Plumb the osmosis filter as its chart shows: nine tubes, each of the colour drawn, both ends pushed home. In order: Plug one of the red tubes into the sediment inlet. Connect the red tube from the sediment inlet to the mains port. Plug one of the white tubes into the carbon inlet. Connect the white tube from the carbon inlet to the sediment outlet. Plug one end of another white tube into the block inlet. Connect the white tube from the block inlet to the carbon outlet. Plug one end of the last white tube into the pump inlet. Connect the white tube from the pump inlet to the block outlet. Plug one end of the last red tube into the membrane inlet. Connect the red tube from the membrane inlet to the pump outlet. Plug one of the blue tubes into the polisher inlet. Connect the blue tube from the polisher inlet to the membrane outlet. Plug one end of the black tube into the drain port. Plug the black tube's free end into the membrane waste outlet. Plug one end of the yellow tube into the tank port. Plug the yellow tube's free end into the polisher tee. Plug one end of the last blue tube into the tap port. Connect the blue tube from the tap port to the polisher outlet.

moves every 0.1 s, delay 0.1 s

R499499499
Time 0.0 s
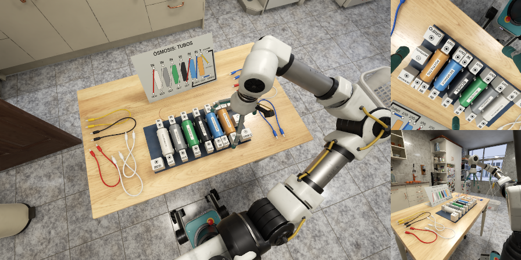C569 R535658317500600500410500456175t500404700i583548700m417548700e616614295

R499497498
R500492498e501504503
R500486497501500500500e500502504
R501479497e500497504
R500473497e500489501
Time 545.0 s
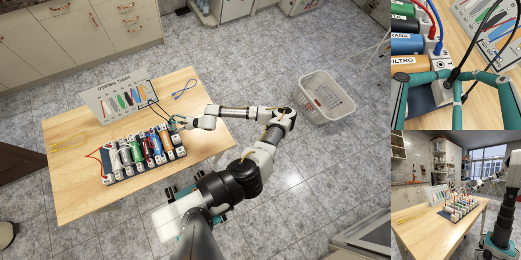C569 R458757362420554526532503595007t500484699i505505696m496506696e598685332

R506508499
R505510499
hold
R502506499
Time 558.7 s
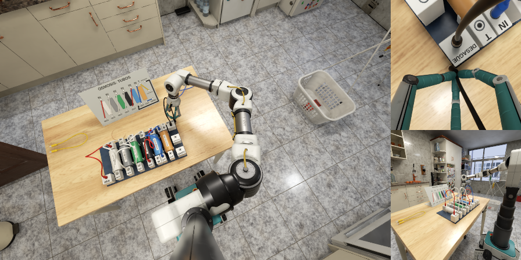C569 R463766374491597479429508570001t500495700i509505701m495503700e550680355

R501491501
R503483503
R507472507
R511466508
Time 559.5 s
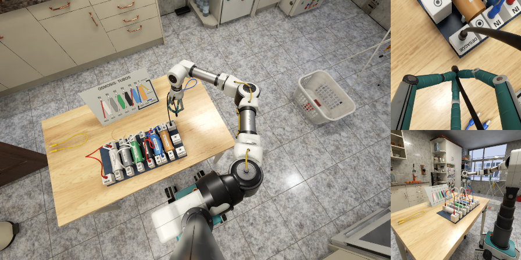C569 R469750379490598481429507570001t500495700i509505701m495503700e556673356

R531453496505500501500
R533454487506499500500
R532458475508499499500
R528462466508499498500
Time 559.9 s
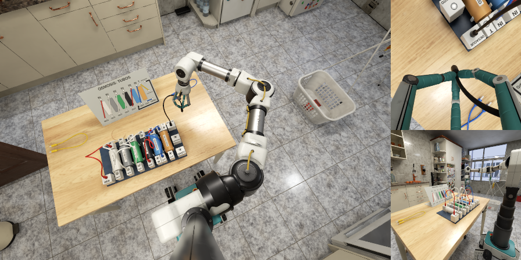C569 R479735378489599488429501570001t500495700i509505701m495503700e568666354

R522469457508499497500e529482490
R515475451506500496500e522486492
R507482445504501495500e509489497
R500487440503502495500e498492501
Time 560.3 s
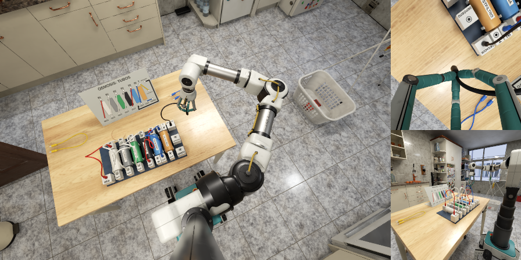C569 R487725365493600497428497570001t500495700i509505701m495503700e578660351

R495492438502505494500
R490494437501508495500
R486496438500512496500
R482497439500516497500
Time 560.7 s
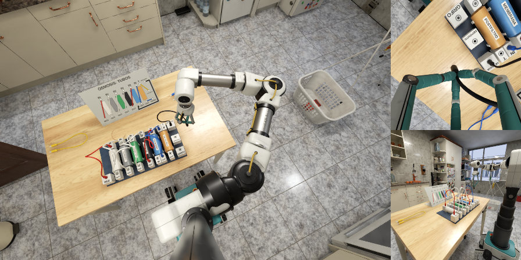C569 R485722345498600500433499574001t500495700i509505701m495503700e575657352

R479498440499521498500
R476499441499525499500
R473499443499527500500
R470501445500528500500
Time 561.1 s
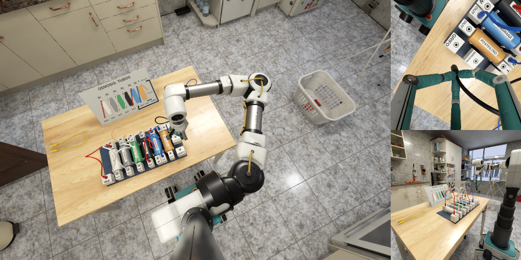C569 R479722326501600500452500588001t500495700i509505701m495503700e562658357

R466502450500529500500
R463504455500530500500
R460507461500530501500e441504499
R458510466500529501500
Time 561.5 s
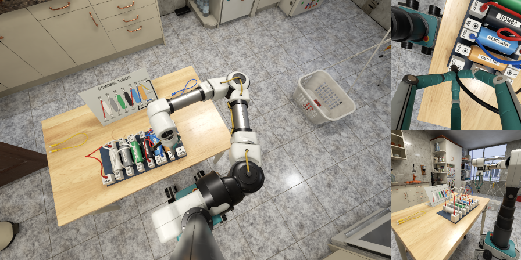C569 R468723310501600500484500599001t500495700i509505701m495503700e541660360

R459514474500527501500
R461517481499524501500
R466522490499519501500
R470526496500515501500
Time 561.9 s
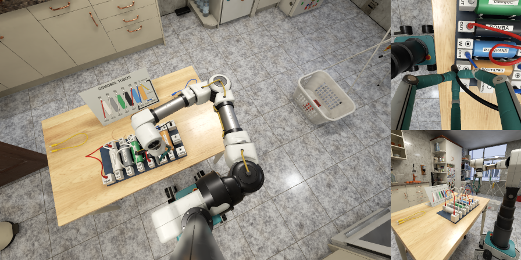C569 R454728302500600500514500599001t500495700i509505701m495503700e523662358

R475529501500511500500
R479528504500508500500
R484525505
R488521505501503501500
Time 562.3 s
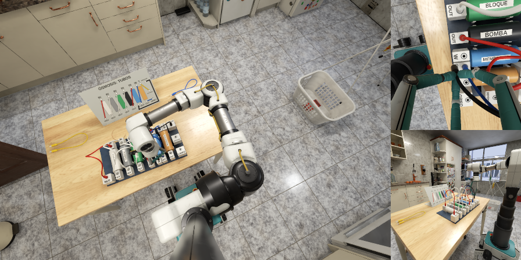C569 R446738302501600499527501596001t500495700i509505701m495503700e517668356

R493515503
R495510502
R497505501
hold
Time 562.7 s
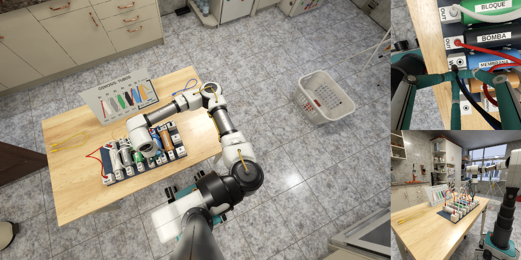C569 R444743304500600500529500596001t500495700i509505701m495503700e516671356

hold
R500499498
hold
hold
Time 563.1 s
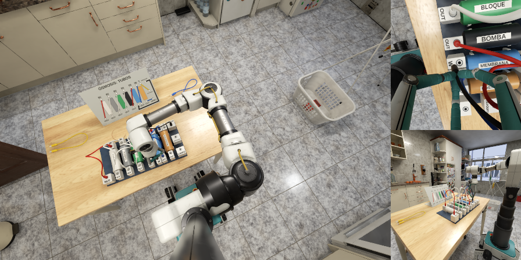C569 R444744304500600500529500596001t500495700i509505701m495503700e516671355

hold
R498503503
R496507507
R496510509
R497511508
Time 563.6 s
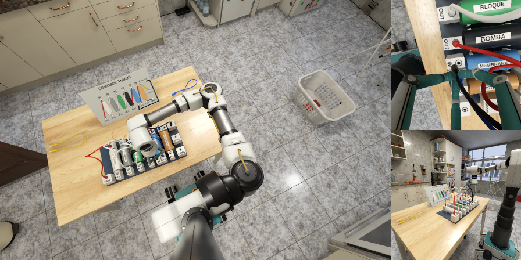C569 R443745306500600500529500596001t500495700i509505701m495503700e516672355

R499511505
R500510501
R500508498
R499505496
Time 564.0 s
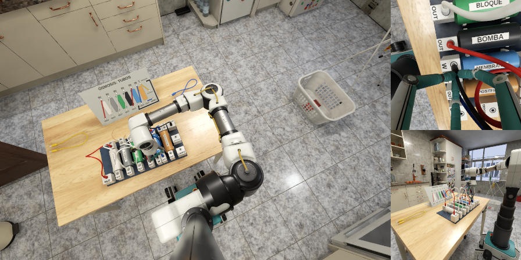C569 R443748307500600500529500596001t500495700i509505701m495503700e517673355

R498502494
R497500493
hold
R498500496
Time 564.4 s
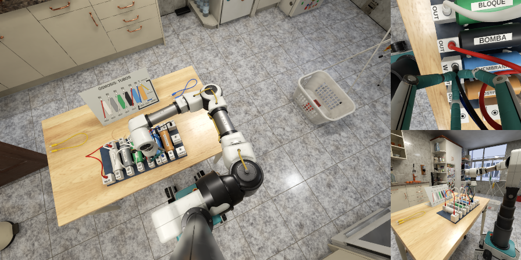C569 R442750306500600500529500596001t500495700i509505701m495503700e516674355

hold
hold
hold
Rt500516494i479488491m517490492
Rt500513495i483490493m514492494
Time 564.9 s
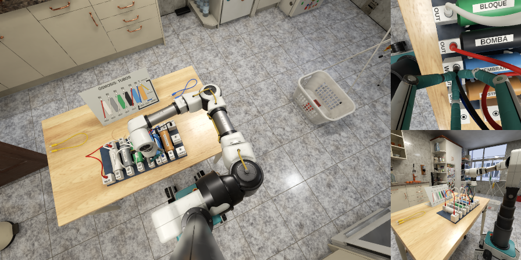C569 R442750306500600500529500596001t500495700i509505701m495503700e516674355

R500501498t500511496i485491494m512493495
Rt500510497i487492495m510494496
R500503499t500509497i488493495m509495496
Rt500508497i489494496m508496497
Rm507496497
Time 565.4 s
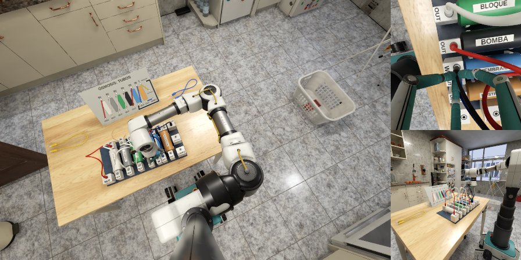C569 R442750306500600500529500596001t500495700i509505701m495503700e516675355

Rt500507498i490494497
hold
Rt500506498m506496498
Ri491494497
hold
R499502498t500511496i485491494m511493495
Rt500517493i477486490m519489491
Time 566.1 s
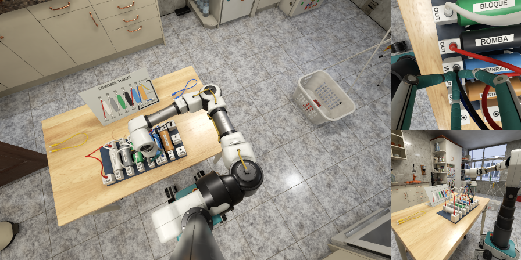C569 R442750306500600500529500596001t500495700i509506701m495503700e516675355

R500503497t500522491i471483486m525485487
R500505498
R500507498
R500508499
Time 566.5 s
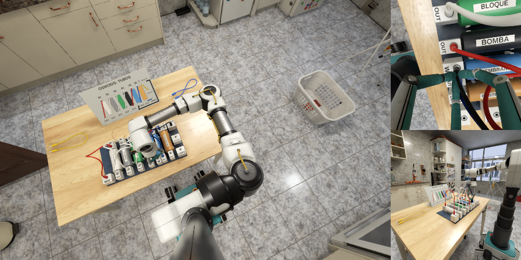C569 R442751306500600500529500596001t500495700i509506700m495503700e515675355

R500508499
hold
hold
Rt500521491
hold
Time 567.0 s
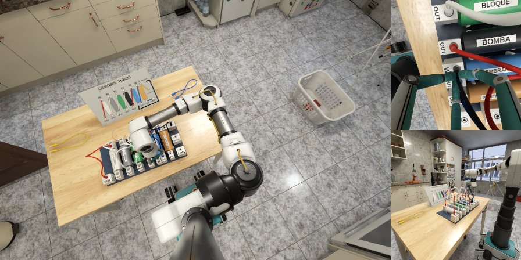C569 R442752306500600500529500596001t500496700i509506700m495503700e516676355

hold
R500506499t500525488i467480482m530482483
R501509499t500526488i466479482m531482483
R501511499
R501512499t500526488i465479482m531482483
R501512499t500522490i470481485m527483486
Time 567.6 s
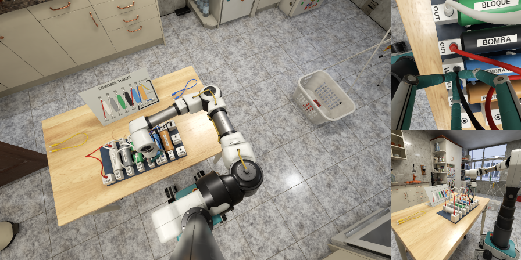C569 R442753306499600500529500596001t500496699i509506700m496504699e516676355

R500510499t500519492i474484487m522486488
Rt500515494i479487491m517489492
Rt500509497i486491495m511493496
Rt500508498i487492496m510493497
hold
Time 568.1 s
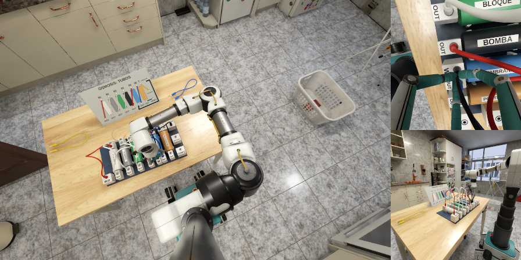C569 R441754306499600500529500596001t500496699i509506700m495504700e516677355

hold
Rm510493496
hold
R500503499
R500496499
R500495499
Rt500509497i485490495m512492495
R500501498t500511496i483490494m513491494
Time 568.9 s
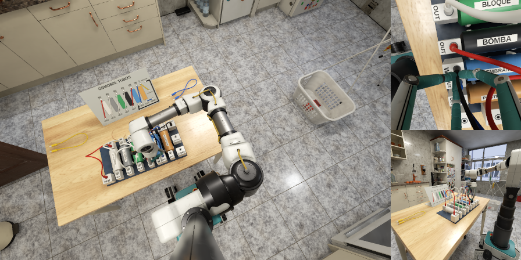C569 R442753306500600500529500596001t500496700i509506700m495504700e516676355

R500506498t500512495i482489492m514491493
Rt500513495i481488492m516490493
R500502499t500514494i480487491m517489492
R500500499t500510496i483489493m513491494
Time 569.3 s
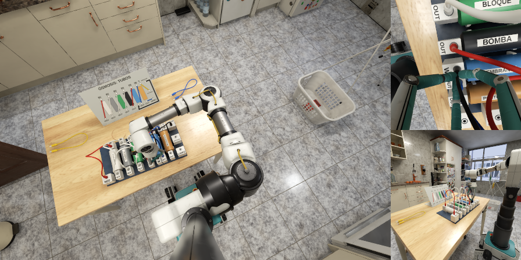C569 R442753306500600500529500596001t500496699i509506700m495504700e516676355

Rt500501498i492494496m504497497
Rt500493500i501500499m495502499
Rt500491500i503501499m493504500
Rt500491501m492504501
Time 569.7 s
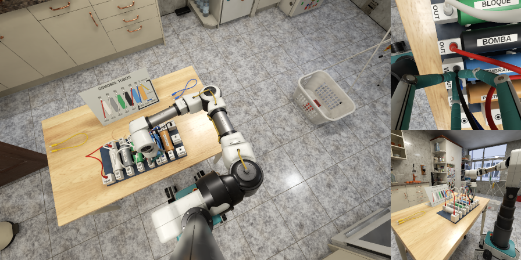C569 R442753306500600500529500596003t500494699i510505700m495503699e516676354

Rt500495500i503501500m496502500
Rt500499500m498501500
R500499499t500499500m498501500
R500493498t500498500i502501500m496502500
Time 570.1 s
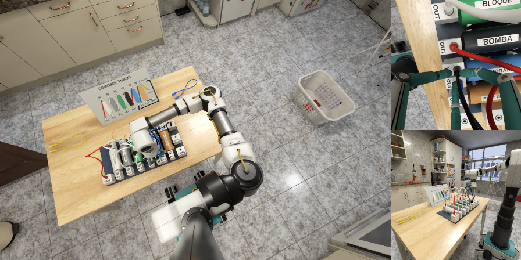C569 R442753305500600500529500596015t500485699i513507699m488506699e516676354

R500484497t500499500i501501500m496502501
R501472494t500498500i502501500
R501463490i502501500m499501500
R503455487t500497500i502502500m499501500
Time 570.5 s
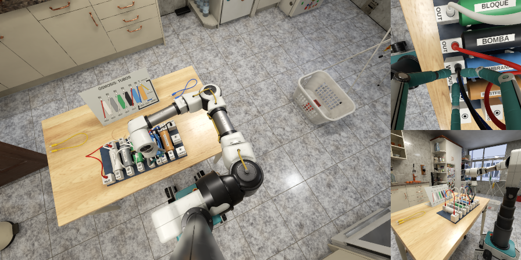C569 R443748304500600500529500596021t500483699i514508699m484509700e516674355

R504449483i502501500
R505444481
R505440480t500499500m499501500
R505438483500501499500t500495500i505503500m495503500
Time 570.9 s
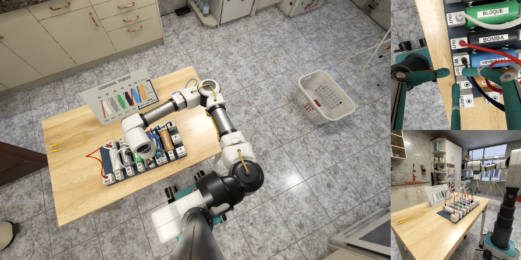C569 R444731299499600500529500596025t500481699i516509699m484509700e513666355

R506436488500503499500t500495500e493453500
R507439498500509499500e505448503
R507442508500516500500e513451503
R508451522500525500500
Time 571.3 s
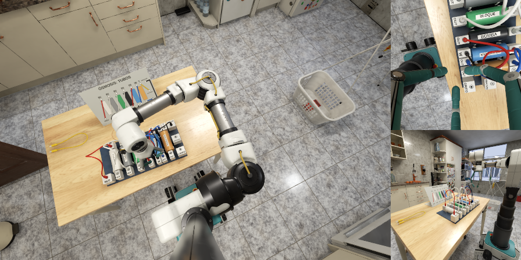C569 R446710297500600500534500594035t500476699i521512699m479512700e510652356

R509460534500533499500e533471507
R510469545500538499500e543467506
R512476551500541499500e546473505
R512481555500542500500e547480504
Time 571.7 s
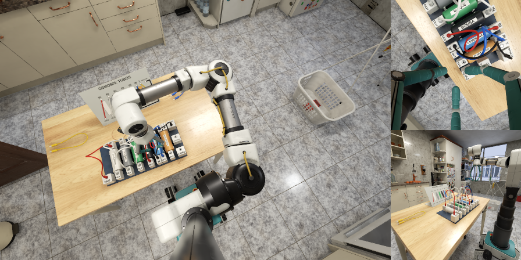C569 R449697309500600500566500575036t500476699i521512699m479512700e519640357

R513485558500542500500e545492504
R513488561500542500500
R514491562501542500500
R514494563501542499500
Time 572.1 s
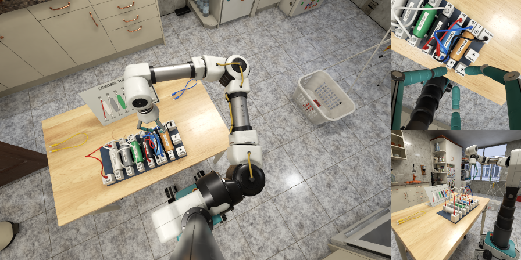C569 R454692329500600499594500535036t500476699i521512699m479512700e534635359

R514495564501542499500
R513497560501539499500
R512497555501535500500
R510498543501528500500
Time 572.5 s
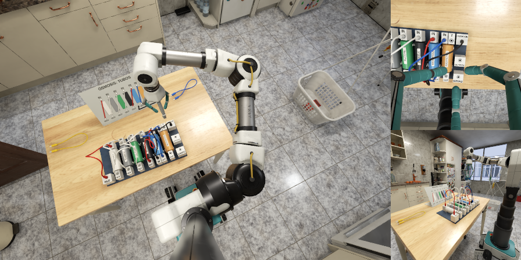C569 R458691350500600499599499488036t500476699i521512699m479512700e544635358

R507499531501521500500
R504499518501512500500
R501499508501506500500
hold
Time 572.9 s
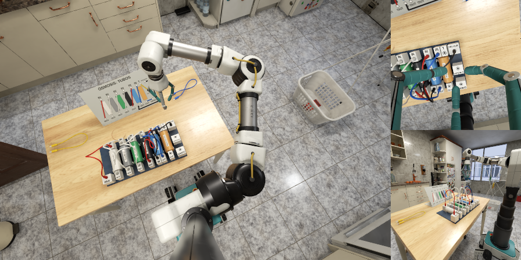C569 R461691361500600499594500465036t500476699i521512699m479512700e548635358

hold
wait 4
R499499497
hold
hold
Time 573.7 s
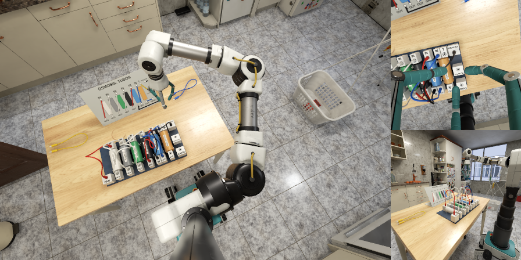C569 R461691361500600500593500464036t500476699i521512699m479512700e547635358

hold
hold
B501502504
B504508513
B508517524
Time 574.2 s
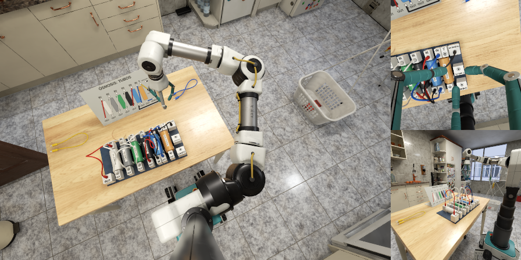C569 R460691360500600500593500464036t500476699i521512699m479512700e547635358

B512527536
B515535547
B518542556
B520548564
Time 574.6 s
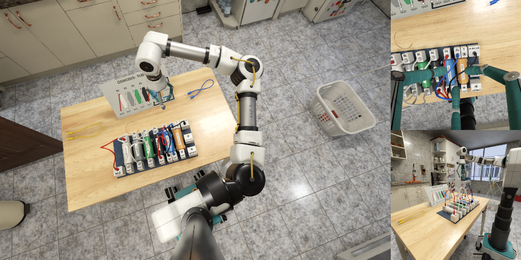C569 R457691359500600499593500464036t500476699i521512699m479512700e547635355

B521552571
B522555576
B523557579
B523558580
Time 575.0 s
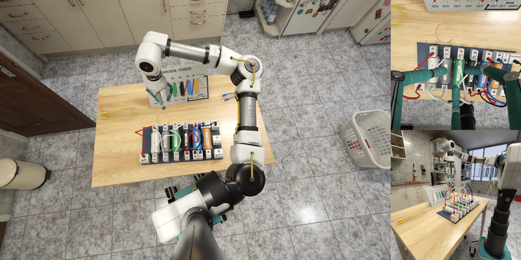C569 R458691359500600500593500464036t500476699i521512699m479512700e551635355

B523558580
B523556578
B522553574
B520549567
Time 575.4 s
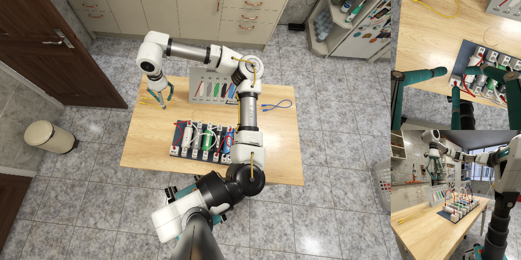C569 R460691360500600500593500464036t500476699i521512699m479512700e553635356

B517543559
B515536551
B512529541
B510521530
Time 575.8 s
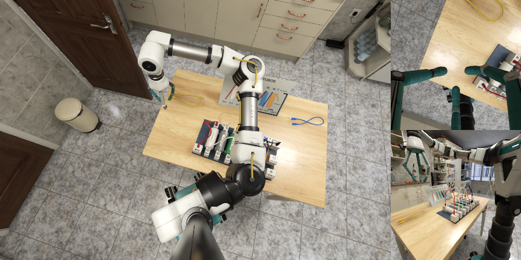C569 R462691361500600500593499464036t500476699i521512699m479512700e553635358

B506512518
hold
hold
hold
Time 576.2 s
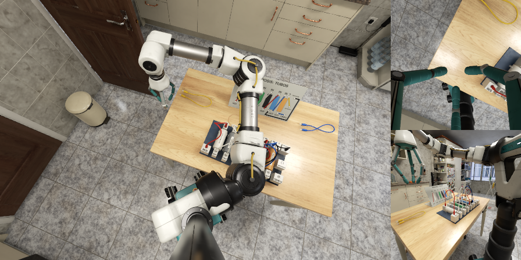C569 R462691361500600500593500464036t500476699i521512699m479512700e550636359

hold
hold
hold
hold
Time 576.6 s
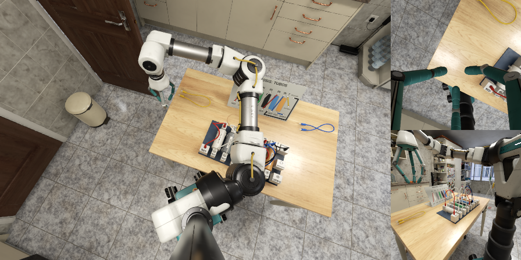C569 R461691361500600499593500464036t500476699i521512699m479512700e548636358

hold
hold
hold
R505499512500508500500
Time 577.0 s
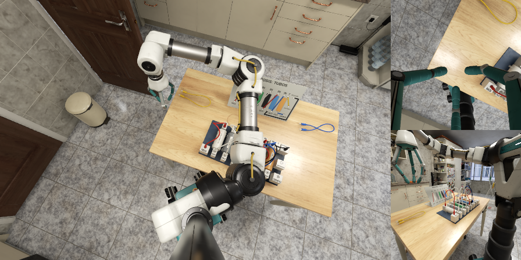C569 R460691360500600500593500464036t500476699i521512699m479512700e547635358

R510499526500516500500
R515500543500526500500
R518501553500533500500
R518502559501538500500
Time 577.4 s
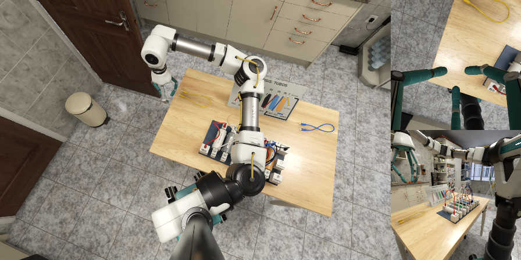C569 R465691372500600499582500443036t500476699i521512699m479512700e551636358

R518504562501540500500
R517509562501541499500
R516514562501541499500
R515521560501541499500
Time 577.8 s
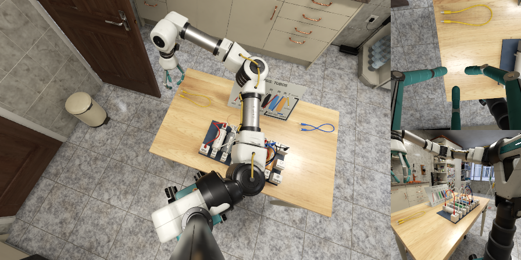C569 R470693391500600499552499415036t500476699i521512699m479512700e551637358

R515529558501541500500
R514540554501540500500
R513550550501539500500
R511559544502535500500
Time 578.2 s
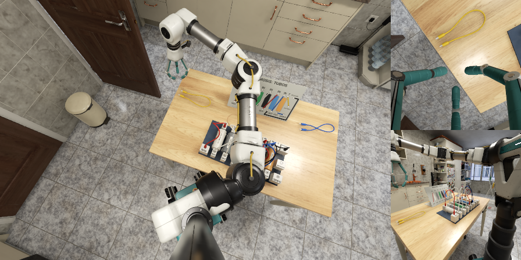C569 R475704411500600499507499400036t500476699i521512699m479512700e547641359

R509567537502532500500
R508572529502527500500
R506576522501522500500
R504578517501517500500
